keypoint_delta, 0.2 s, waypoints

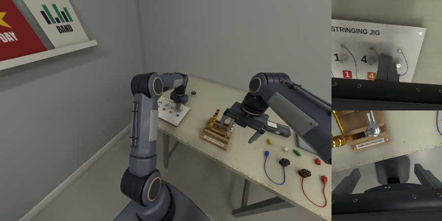R 292 400 289, 0 100 0, 73 0 -68, 110. L 87 559 605, 0 100 -1, 83 -1 -56, 0. Camera 1455, 0 69 72, 100 0 0

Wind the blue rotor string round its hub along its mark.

R500500500 L540500487504499499496499504
